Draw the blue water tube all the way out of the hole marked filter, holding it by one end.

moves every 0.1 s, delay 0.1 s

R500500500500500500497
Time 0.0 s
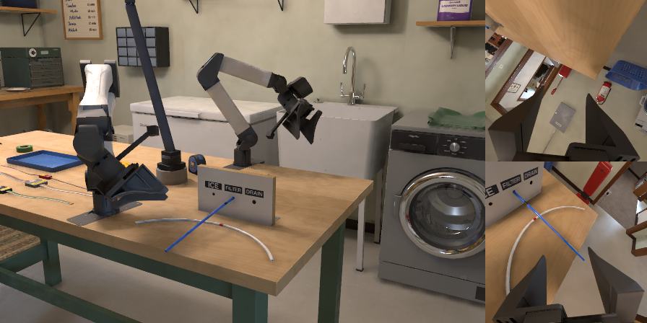C515 R453577489574562473516445418075 L553580622539556427567538564075

R501501499499500502500
R502504498497500505492
R503508495493500510500
R504511491488500516489
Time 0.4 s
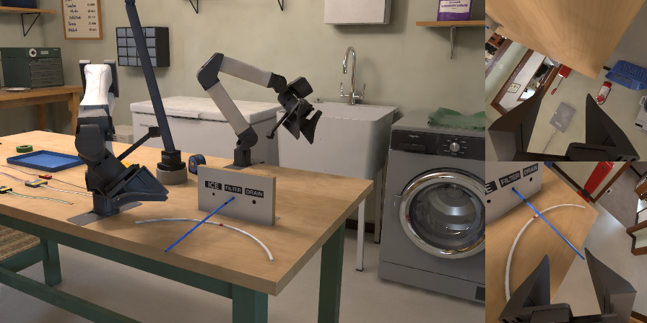C515 R453578489572564472518445419064 L553580622539556427567538564075

R506515488484500521500
R507518486481500526490
R508518484479500528500
R509516484479500529492
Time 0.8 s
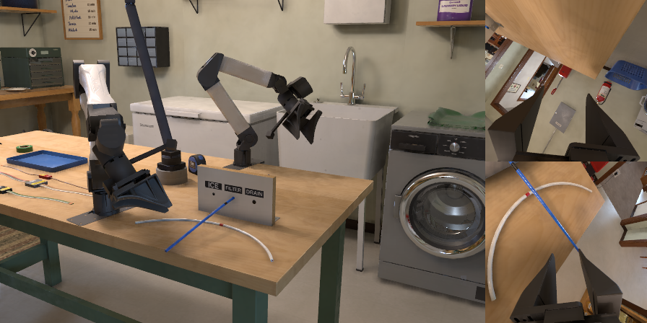C515 R456584485551574457535436431043 L553580622539556427567538564075

R509517486480500528500
R509516488481500526497
R507513490484499521500
R506508492488499516500
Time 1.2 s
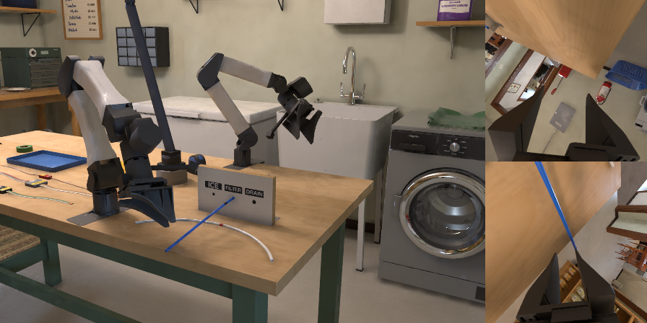C515 R458590481529576442551436443032 L553580622539556427567538564075

R505504495492498510500
R503502498496498506500
hold
R502498499
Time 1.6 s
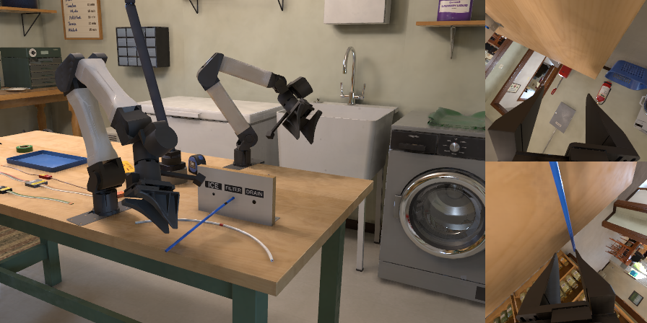C515 R459592479521574436559438448032 L553580622539556427567538564075

R502498499499499501497
R503500495
R504503488499498501500
R506506482
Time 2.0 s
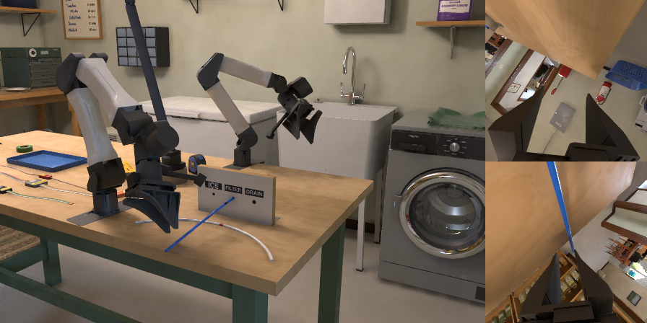C515 R460592478521573435560438449029 L553580622539556427567538564075

R506510477
R506512477499499500500
R506513480500499500485
R506508485
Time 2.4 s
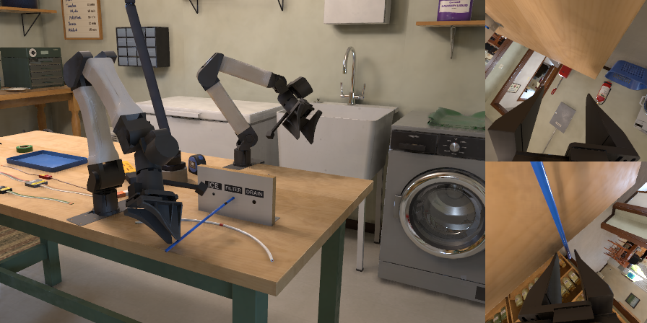C515 R461596472521573436561439450029 L553580622539556427567538564075

R503505491
hold
hold
hold
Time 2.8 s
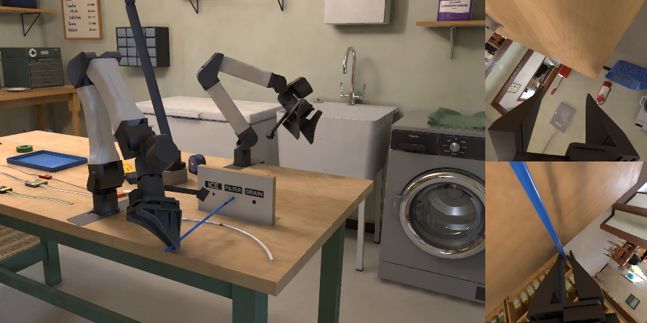C515 R462598469522573435561438451014 L553580622539556427567538564075

R500501500500500500486
hold
hold
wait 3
R495499493
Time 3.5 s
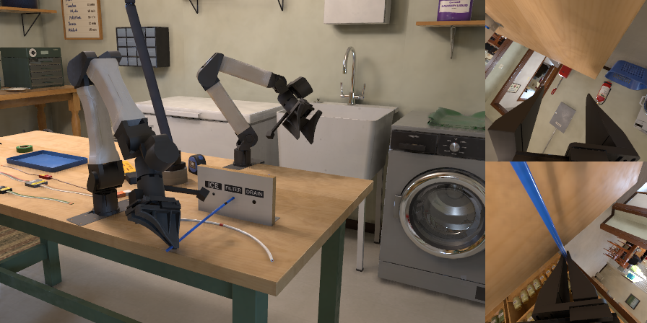C515 R462598469522573435561438451005 L553580622539556427567538564075

R490497484
R484493473
R481490465499500500500
R477489458
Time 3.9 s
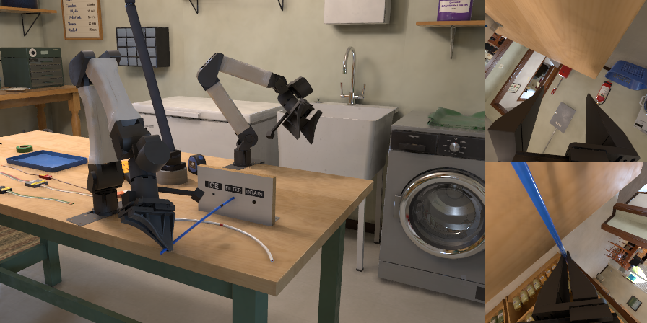C515 R458597464522574436561439450005 L553580622539556427567538564075

R475490454
R472491452499500500500
R471492451
R470493450499500500500
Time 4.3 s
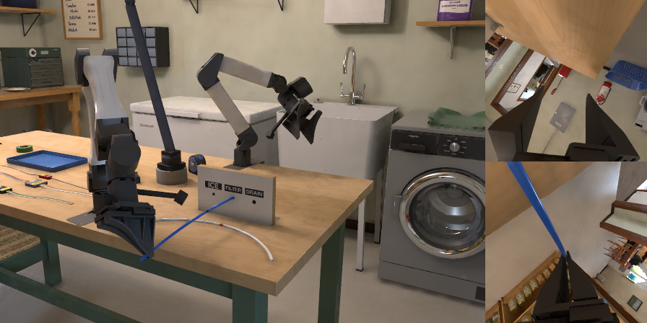C515 R450594448522573435562438451005 L553580622539556427567538564075

R469494450
R470495451499501501500
R472496453
R478498461
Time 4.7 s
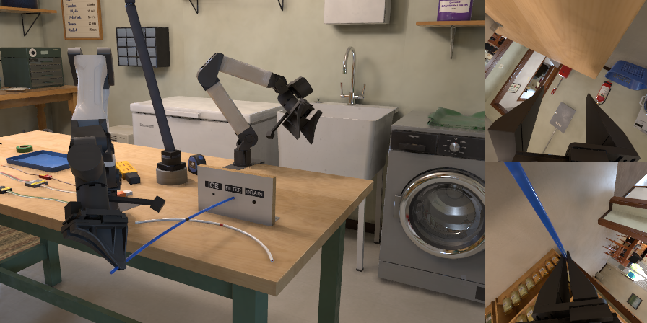C515 R439591429521572434562438452005 L553580622539556427567538564075

R482499470
R489500482501499500500
hold
hold
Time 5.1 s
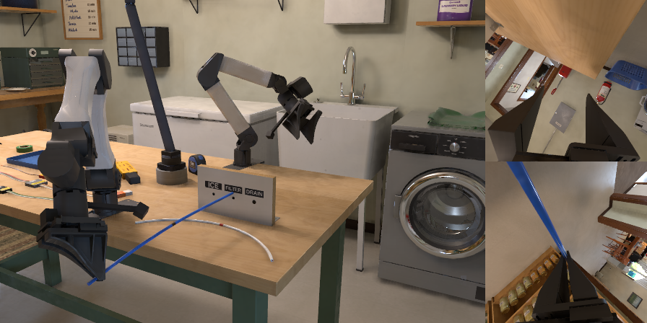C515 R434591422521572434562438452005 L553580622539556427567538564075

hold
hold
hold
hold
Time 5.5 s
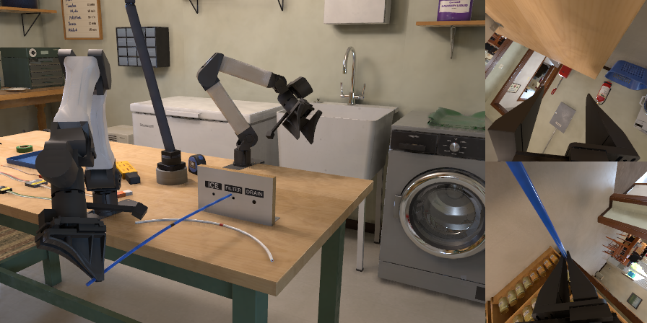C515 R434591421521572434562438452005 L553580622539556427567538564075

hold
R501501499
R506501497500496499500
R513501494499492499500
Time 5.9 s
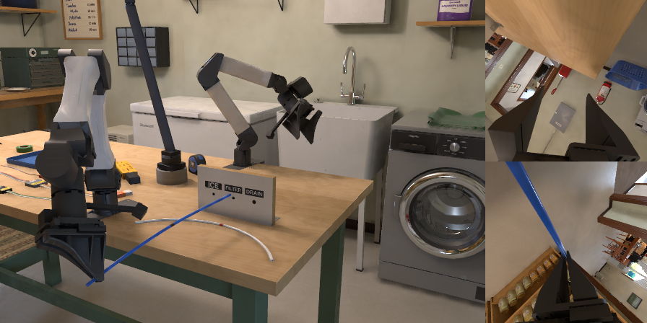C515 R435591421521572434562438453005 L553580622539556427567538564075

R526501489498486498500
R539500484497479497500
R554499485497473497500
R562500491497470497500
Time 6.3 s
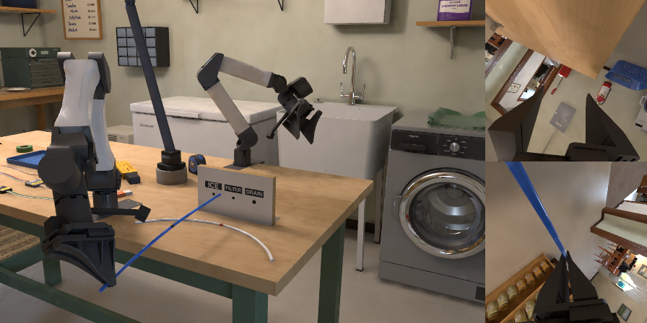C515 R444591417534570437568435465005 L553580622539556427567538564075

R568500502498468498500
R570501513500467500500
R569500526501468502500
R567499537500469503500
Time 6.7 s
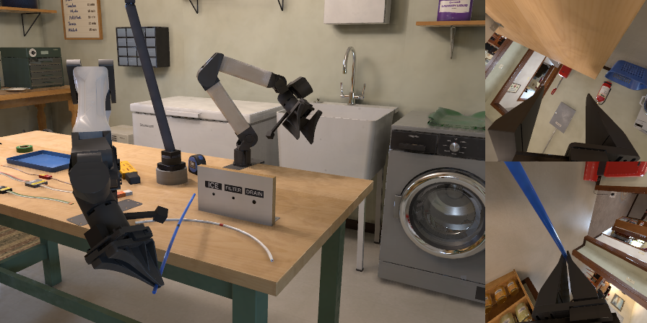C515 R466591418556568452575434494005 L553580622539556427567538564075

R563501548500469504500
R560503554499470505500
R555507560498471506500
R549508562497473507500
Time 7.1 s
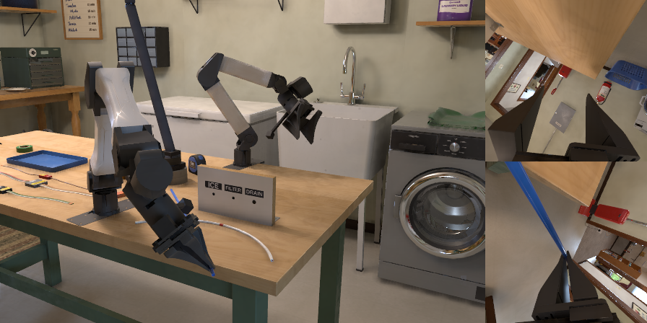C515 R487591433565570472576438522005 L553580622539556427567538564075

R541510557495476507500
R532511547493481507500
R521514534490487507500
R513516525487492508500
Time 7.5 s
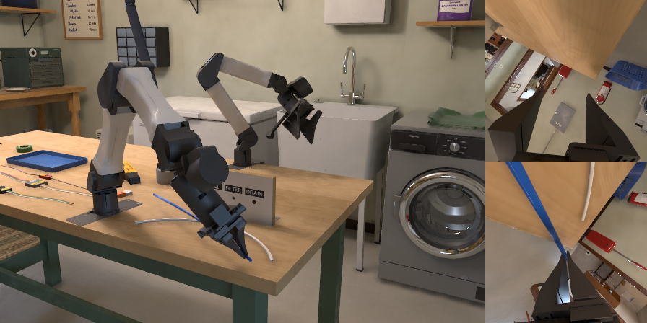C515 R502595452565574484571448547005 L553580622539556427567538564075

R508516516485496508500
R505514509484498507500
R503508504488499504500
R502503502
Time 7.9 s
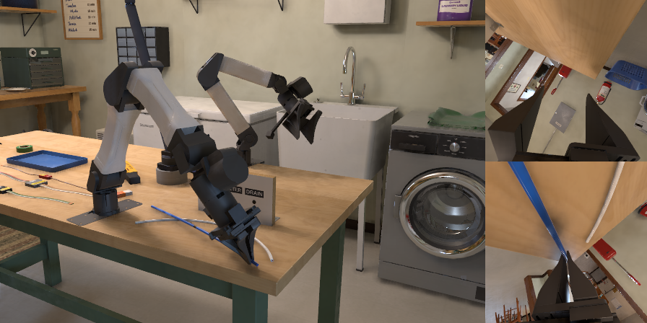C515 R504600456559577475573461556005 L553580622539556427567538564075

hold
hold
R500500502499500500512
hold
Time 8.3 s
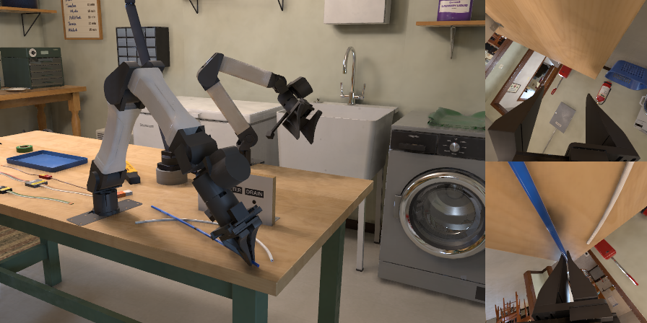C515 R504600456559576473573463557005 L553580622539556427567538564075

R498502501499500501500
hold
R498501501500500502506
R496495502
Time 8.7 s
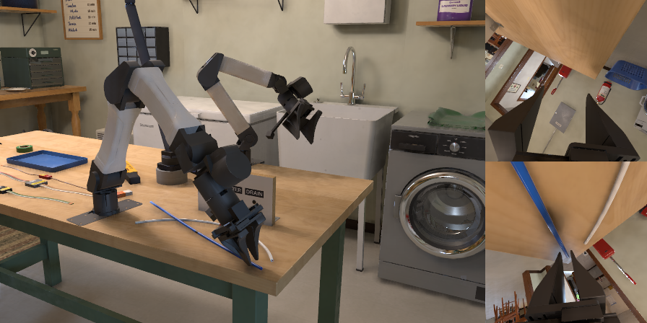C515 R505600457560575473572462558023 L553580622539556427567538564075

R490486501499501502519
R487471505499502501500
R483459508498503500524
R480449510498504498500
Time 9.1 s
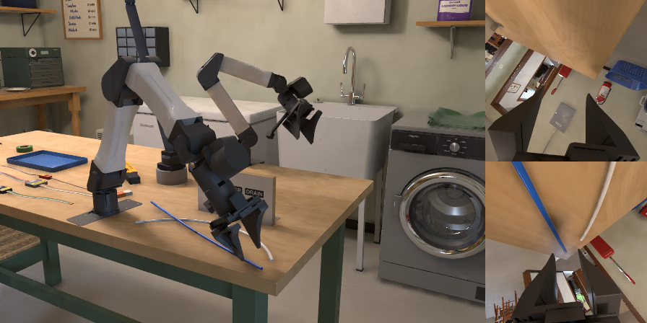C515 R503594458559576472574464557052 L553580622539556427567538564075

R479446511498505498512
R481454509499506498500
R485467508
R490481505500503499500
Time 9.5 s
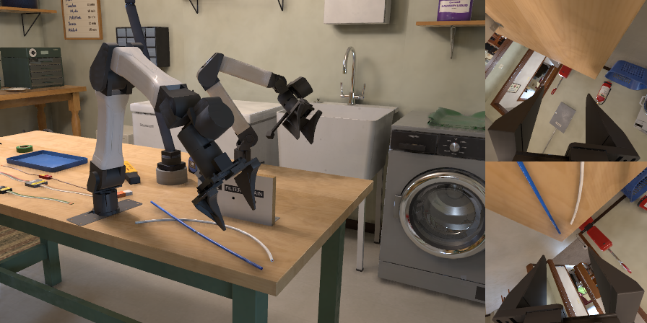C515 R497577461560574468575463554075 L553580622539556427567538564075

hold
hold
hold
hold
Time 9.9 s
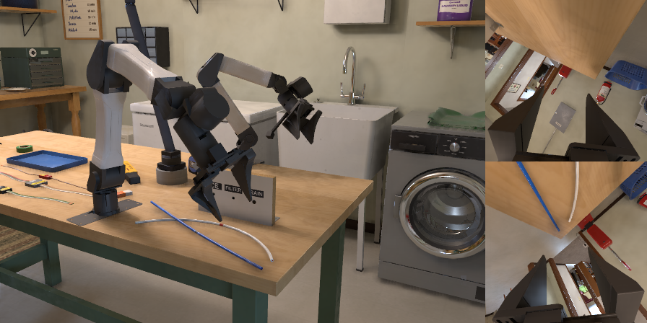C515 R495574462560573467576462553075 L553580622539556427567538564075

hold
hold
hold
hold
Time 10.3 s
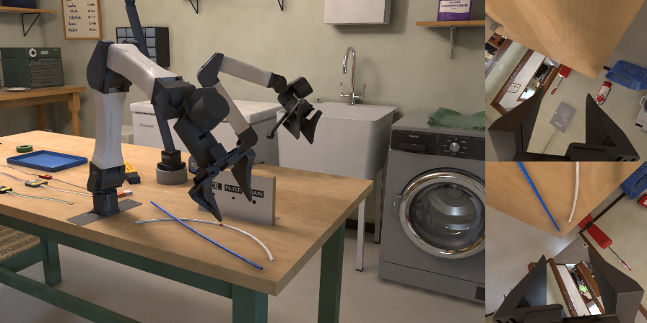C515 R495574462560573467576462553075 L553580622539556427567538564075

hold
hold
hold
hold
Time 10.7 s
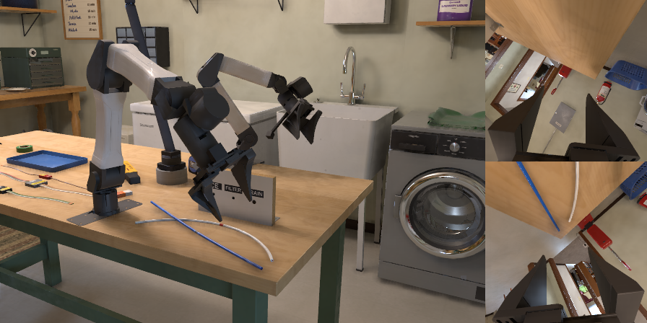C515 R495574462560573467576462553075 L553580622539556427567538564075

done
